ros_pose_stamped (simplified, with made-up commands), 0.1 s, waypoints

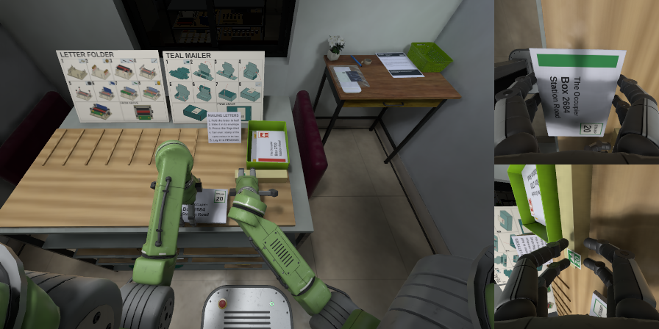R 488 1 67, 74 0 -67, -67 -1 -74, 22, tips 18 -19 146, 18 19 147, -18 19 146, -18 -19 147. L 397 185 65, 0 6 -100, 100 -1 0, 115, tips 18 66 147, 18 -65 147, -18 -64 147, -18 66 146. Base. Head 0 55. Camera 104 1 714, 57 0 -82, 0 -100 0
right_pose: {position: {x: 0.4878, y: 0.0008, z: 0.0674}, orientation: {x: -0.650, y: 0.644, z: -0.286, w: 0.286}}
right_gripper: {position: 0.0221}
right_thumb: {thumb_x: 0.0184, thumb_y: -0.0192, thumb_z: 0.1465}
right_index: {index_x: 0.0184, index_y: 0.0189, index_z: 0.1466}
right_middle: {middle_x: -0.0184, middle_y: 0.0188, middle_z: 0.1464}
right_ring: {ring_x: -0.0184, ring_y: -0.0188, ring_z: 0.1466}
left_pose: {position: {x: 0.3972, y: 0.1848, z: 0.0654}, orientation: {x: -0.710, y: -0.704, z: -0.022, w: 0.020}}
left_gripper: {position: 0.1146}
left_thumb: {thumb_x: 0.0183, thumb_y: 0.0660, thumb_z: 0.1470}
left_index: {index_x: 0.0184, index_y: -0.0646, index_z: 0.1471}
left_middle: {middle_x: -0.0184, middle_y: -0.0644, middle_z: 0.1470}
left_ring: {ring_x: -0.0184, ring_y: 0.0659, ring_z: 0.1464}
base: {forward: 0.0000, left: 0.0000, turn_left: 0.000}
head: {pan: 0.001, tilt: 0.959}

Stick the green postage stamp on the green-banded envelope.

right_pose: {position: {x: 0.4875, y: 0.0007, z: 0.0675}, orientation: {x: -0.652, y: 0.643, z: -0.283, w: 0.286}}
right_gripper: {position: 0.0226}
right_index: {index_x: 0.0184, index_y: 0.0188, index_z: 0.1467}
right_middle: {middle_x: -0.0184, middle_y: 0.0193, middle_z: 0.1465}
right_ring: {ring_x: -0.0184, ring_y: -0.0197, ring_z: 0.1466}
left_pose: {position: {x: 0.3968, y: 0.1852, z: 0.0656}, orientation: {x: -0.707, y: -0.706, z: -0.018, w: 0.021}}
left_gripper: {position: 0.0996}
left_thumb: {thumb_x: 0.0183, thumb_y: 0.0520, thumb_z: 0.1495}
left_index: {index_x: 0.0184, index_y: -0.0413, index_z: 0.1498}
left_middle: {middle_x: -0.0184, middle_y: -0.0403, middle_z: 0.1497}
left_ring: {ring_x: -0.0184, ring_y: 0.0409, ring_z: 0.1493}
base: {forward: -0.0001, left: -0.0001, turn_left: 0.000}
head: {pan: -0.010, tilt: 0.960}
